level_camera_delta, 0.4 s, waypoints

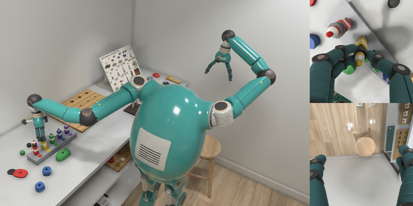R 444 663 1380, 0 100 0, -85 0 52, 126, tips 0 -75 146, 12 74 147, -12 74 147. L -531 1001 1096, 4 100 -4, -26 5 96, 14, tips 0 16 145, 12 -16 146, -12 -15 146. Base. Camera 1896, 5 55 84, 100 -9 0

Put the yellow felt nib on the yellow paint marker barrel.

R500500500 L502500500501609500486t500488495i500509497m500508497 B500500500
